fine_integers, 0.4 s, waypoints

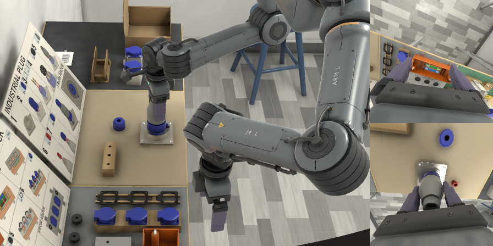R 327 -203 98, 0 -1 -100, 9 -100 1, 57. L 290 290 212, 0 0 -100, 0 100 0, 94. Base. Camera 573 1152 1271, -18 -73 -66, -98 21 3
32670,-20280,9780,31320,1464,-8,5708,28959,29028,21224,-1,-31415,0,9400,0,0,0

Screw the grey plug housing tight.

32712,-20225,9805,31366,1573,8,7008,28964,29016,21266,-11,-31414,-2,9400,-6,-16,1
